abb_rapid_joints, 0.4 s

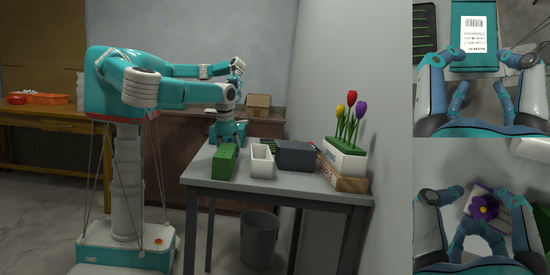R joints 52 67 -51 108 -100 74 -5, 476 -291 798, 16 20 -97, -58 -77 -25, 9, tips 0 -40 123, 31 0 128, 0 -17 79, -30 0 128. L joints 81 56 -61 93 -58 68 -94, 483 95 973, -11 -67 -74, -78 -40 48, 60, tips 0 36 124, 37 0 123, 0 -37 123, -36 0 123. Torso joints 350. Base. Camera 444 -1220 1043, -5 98 -21, 100 7 6
T_ROB_R: MoveAbsJ [52.4,67.4,-51.1,107.8,-100.5,74.1,-4.6], vmax, fine, tool0;
T_ROB_R: g_MoveTo 8.9;
T_ROB_R: Set_thumb [0.0,-39.5,122.9];
T_ROB_R: Set_index [31.0,0.0,128.2];
T_ROB_R: Set_middle [0.0,-17.2,79.0];
T_ROB_R: Set_ring [-30.4,0.0,127.6];
T_ROB_L: MoveAbsJ [81.0,55.6,-60.7,93.2,-57.8,68.2,-94.1], vmax, fine, tool0;
T_ROB_L: g_MoveTo 59.6;
T_ROB_L: Set_thumb [0.0,36.3,123.5];
T_ROB_L: Set_index [36.8,0.0,123.2];
T_ROB_L: Set_middle [0.0,-36.6,123.3];
T_ROB_L: Set_ring [-36.4,0.0,123.3];
Set_torso [350.2];
Set_base [0.0,0.0,0.0];

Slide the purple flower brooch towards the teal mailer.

T_ROB_R: MoveAbsJ [53.6,65.1,-52.0,107.7,-101.9,75.0,-2.7], vmax, fine, tool0;
T_ROB_R: g_MoveTo 9.1;
T_ROB_R: Set_thumb [0.0,-39.7,122.9];
T_ROB_R: Set_index [26.1,3.0,128.6];
T_ROB_R: Set_middle [0.0,-17.5,79.8];
T_ROB_R: Set_ring [-28.9,-1.0,128.8];
T_ROB_L: MoveAbsJ [81.0,55.6,-60.8,93.1,-57.8,68.2,-94.2], vmax, fine, tool0;
T_ROB_L: Set_thumb [0.0,36.4,123.5];
T_ROB_L: Set_index [36.9,0.0,123.1];
T_ROB_L: Set_middle [0.0,-36.7,123.3];
T_ROB_L: Set_ring [-36.5,0.0,123.3];
Set_base [0.1,0.0,0.0];
